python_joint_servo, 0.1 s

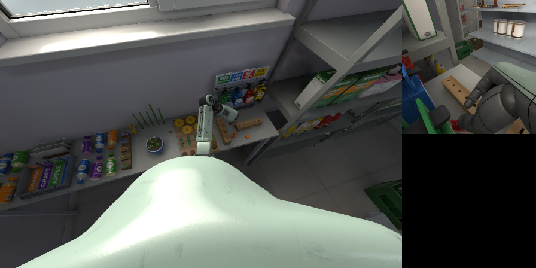R joints 12 24 82 -49 -95 132, 637 -308 959, 48 -43 -76, -73 -67 -8, 5, tips 20 39 148, 21 73 150, 8 52 90, -14 48 80. Torso joints 716. Base. Camera 96 -10 1679, 50 -7 -87, -14 -99 0
arm.servo_j([0.212, 0.420, 1.428, -0.849, -1.650, 2.295])
arm.gripper.move(0.005)
arm.move_thumb(0.020, 0.039, 0.148)
arm.move_index(0.021, 0.073, 0.150)
arm.move_middle(0.008, 0.052, 0.090)
arm.move_ring(-0.014, 0.048, 0.080)
torso.move(0.716)
base.move(0.000, 0.000, 0.000)

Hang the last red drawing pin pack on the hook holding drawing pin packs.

arm.servo_j([0.218, 0.404, 1.452, -0.848, -1.624, 2.262])
arm.gripper.move(0.008)
arm.move_thumb(0.020, 0.035, 0.148)
arm.move_index(0.021, 0.077, 0.150)
arm.move_middle(0.008, 0.052, 0.089)
arm.move_ring(-0.014, 0.048, 0.079)
